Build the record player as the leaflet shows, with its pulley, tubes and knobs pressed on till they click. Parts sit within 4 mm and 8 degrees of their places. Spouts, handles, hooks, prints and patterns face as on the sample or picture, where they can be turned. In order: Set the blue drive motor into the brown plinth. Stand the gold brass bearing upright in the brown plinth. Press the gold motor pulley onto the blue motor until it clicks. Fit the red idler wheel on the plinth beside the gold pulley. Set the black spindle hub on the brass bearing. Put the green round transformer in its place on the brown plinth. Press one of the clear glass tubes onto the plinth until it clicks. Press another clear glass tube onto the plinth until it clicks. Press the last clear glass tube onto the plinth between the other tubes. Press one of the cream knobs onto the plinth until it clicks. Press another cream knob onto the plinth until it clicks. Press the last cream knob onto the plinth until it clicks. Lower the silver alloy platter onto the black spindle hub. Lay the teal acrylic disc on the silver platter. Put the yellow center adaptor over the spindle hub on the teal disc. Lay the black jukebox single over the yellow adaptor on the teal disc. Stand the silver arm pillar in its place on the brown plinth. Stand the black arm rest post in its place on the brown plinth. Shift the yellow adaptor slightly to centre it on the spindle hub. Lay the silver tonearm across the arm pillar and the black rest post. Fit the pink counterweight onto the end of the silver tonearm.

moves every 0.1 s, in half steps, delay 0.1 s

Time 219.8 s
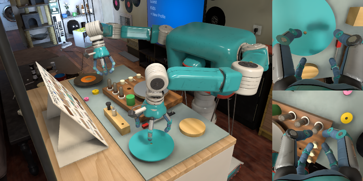C529 R452612505516596477490525596036t500475622i524500622m500524622r476500622e460580585 L503626409494599511403492522089t500552623i551500623m500449624r448500624e578581413

R439562514513486515500 L495528480483500494500
R461574508514492513500 L498516497486500496500
R483570503516496512500
R497552499516500512500 L501498502499498498500
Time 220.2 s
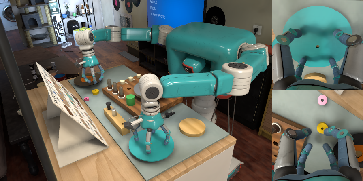C529 R436627508508599490477511597041t500473623i527500623m500527623r473500623e460585580 L502633403499600500403499523089t500552623i551500623m500449624r448500624e573583416

R502534499516500512500
R503516501512500509500 L501496502500500500500
R503504501
hold
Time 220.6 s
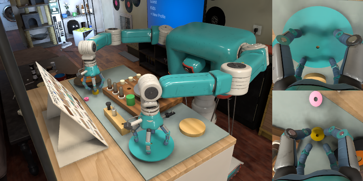C529 R436634508500600500476500597041t500473623i527500623m500527623r473500623e461586577 L502633403500600500403500523089t500552623i551500623m500449624r448500624e573583417

hold
Lt500503500i503500500m500496500r497500500
Lt500518498i518500498m500481498r483500498
Lt500537490i538500490m500462490r463500490
Lt500544479i545500481m500454479r455500479
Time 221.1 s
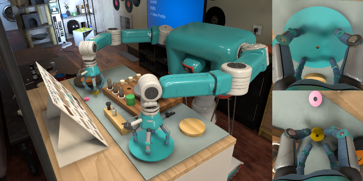C529 R436634508500600500476500597041t500473623i527500623m500527623r473500623e461586577 L501633403500600500403500523112t500563623i562500623m500438623r438500623e573583417

Lt500532480i535500477m500466478r466500478
Lt500517485i519500483m500481483r480500483
Lt500507492
hold
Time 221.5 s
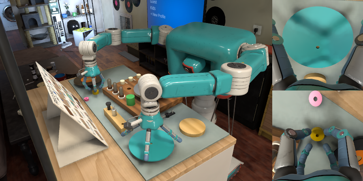C529 R436634508500600500476500597041t500473623i527500623m500527623r473500623e460586577 L502633403500600500403500523126t500603601i601500603m500398603r397500602e573583417

hold
Lt500496504i495500505m500508508r509500509
Lt500490507i490500508m500512510r512500510
Lt500492506m500510508
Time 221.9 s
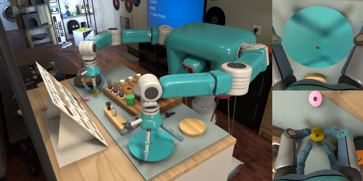C529 R436634508500600500476500597041t500473623i527500623m500527623r473500623e461586577 L502633403500600500403500523126t500600605i599500606m500400605r401500606e573583417

Li492500504m500508504r507500504
Li489500507m500510507r510500507
Lt500501497i493500505m500507505r510500507
Lt500495503i495500504r503500502
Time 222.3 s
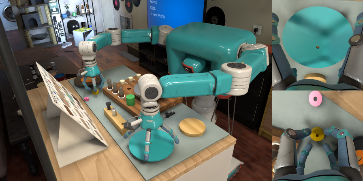C529 R436634508500600500476500597041t500473623i527500623m500527623r473500623e461586577 L502633403500600500403500523126t500592611i589500613m500411613r411500613e573583417

Lt500493505i496500503m500504503r504500502
Lt500493505
Li499500501m500502501r501500501
Lt500494503i492500504m500509504r508500504
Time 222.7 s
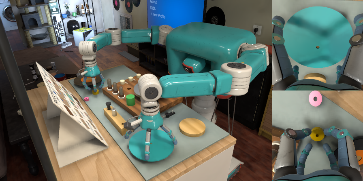C529 R436634508500600500476500597041t500473623i527500623m500527623r473500623e461586577 L502633403500600500403500523126t500585615i583500617m500417618r418500617e573583417

Lt500497502i499500500m500501500r501500500
Lt500497502i494500503m500505503r505500503
Lt500500501i503500499m500497499r497500499
hold
Lm500497498
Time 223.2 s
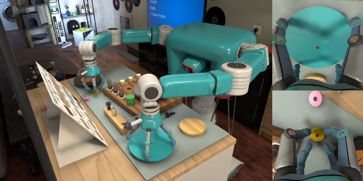C529 R436634508500600500476500597041t500473623i527500623m500527623r473500623e461586577 L501633403500600500403500523126t500582618i580500619m500420619r420500619e573583417

Li501500499
L504500502t500506495i507500495m500493495r493500495
L504504502t500511491i512500492m500488492r488500492
L501508502
L501516502i506500495
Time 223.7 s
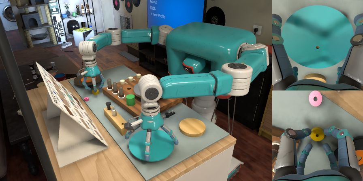C529 R436634508500600500476500597041t500473623i527500623m500527623r473500623e460586577 L502634403500600500403500523126t500591611i591500612m500410612r409500612e573584416

L501520502r498500498
L503518501m500499499
L501512502
L501506502
